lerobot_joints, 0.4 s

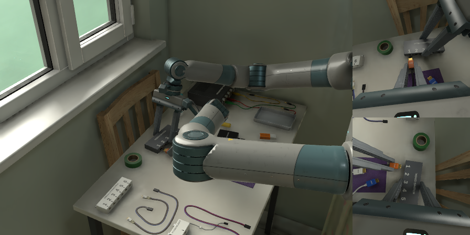R joints 59 30 -48 80 70 -91 146, 726 -183 823, 11 33 -94, 95 -32 0, 60. L joints 87 7 -106 99 -134 71 90, 666 -106 825, 58 -15 -80, -26 -97 0, 19. Torso joints 643. Camera 359 905 1683, 23 -79 -56, -96 -27 -1
{"right_j1.pos": 59.5, "right_j2.pos": 29.9, "right_j3.pos": -48.1, "right_j4.pos": 80.2, "right_j5.pos": 69.9, "right_j6.pos": -91.3, "right_j7.pos": 145.7, "right_grip.pos": 47, "left_j1.pos": 87.4, "left_j2.pos": 6.7, "left_j3.pos": -106.0, "left_j4.pos": 98.7, "left_j5.pos": -133.6, "left_j6.pos": 70.7, "left_j7.pos": 90.2, "left_grip.pos": 15, "t1.pos": 643.2}

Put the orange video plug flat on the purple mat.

{"right_j1.pos": 59.4, "right_j2.pos": 29.9, "right_j3.pos": -48.1, "right_j4.pos": 80.1, "right_j5.pos": 69.9, "right_j6.pos": -91.2, "right_j7.pos": 145.6, "right_grip.pos": 62, "left_j1.pos": 86.4, "left_j2.pos": 7.7, "left_j3.pos": -106.9, "left_j4.pos": 106.5, "left_j5.pos": -138.0, "left_j6.pos": 75.2, "left_j7.pos": 96.4, "left_grip.pos": 0, "t1.pos": 644.2}
